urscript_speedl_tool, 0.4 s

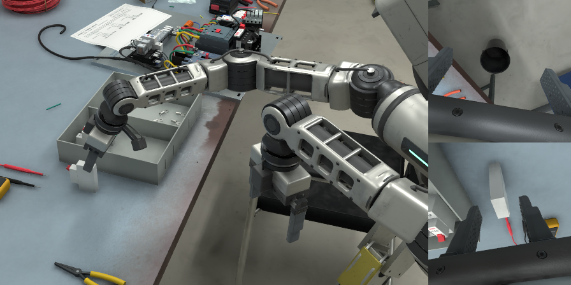R -246 972 1135, -36 93 11, -28 0 -96, 48. L 133 789 791, 0 100 0, 48 0 -87, 110. Camera 1825, 2 63 78, 100 -4 0

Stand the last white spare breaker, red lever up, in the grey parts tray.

speedl(in_tool([-0.011, 0.000, 0.102, -0.02, 0.01, 0.00]), a=5) # right
rq_move(144) # right
speedl(in_tool([0.000, 0.000, 0.000, 0.00, 0.00, 0.00]), a=5) # left
rq_move(0) # left
